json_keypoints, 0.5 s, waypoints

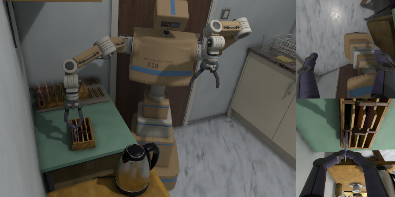R 528 -451 122, 31 9 -95, -32 95 -2, 0, tips 0 -7 145, 0 6 146. L 352 209 339, 0 0 -100, 0 -100 0, 126, tips 0 75 146, 0 -74 147. Base. Camera 1469 -153 937, -84 5 -54, 0 99 10
{"right": {"points": [490.9, -461.8, 235.9, 531.5, -460.3, 122.5, 525.1, -441.4, 122.2], "thumb": [0.0, -6.5, 145.1], "index": [0.0, 6.4, 145.6]}, "left": {"points": [352.3, 209.0, 458.7, 352.0, 136.0, 338.6, 352.0, 282.1, 338.7], "thumb": [0.0, 74.6, 146.0], "index": [0.0, -74.0, 146.6]}, "base": [0.0, 0.0, 0.000]}

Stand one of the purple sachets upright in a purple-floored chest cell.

{"right": {"points": [512.5, -454.7, 208.4, 541.5, -457.2, 91.5, 535.0, -438.3, 91.3], "thumb": [0.0, 14.4, 133.1], "index": [0.0, -24.5, 125.7]}, "left": {"points": [352.6, 209.1, 458.5, 352.3, 136.1, 338.5, 352.2, 282.2, 338.5]}, "base": [-0.1, -0.1, 0.000]}
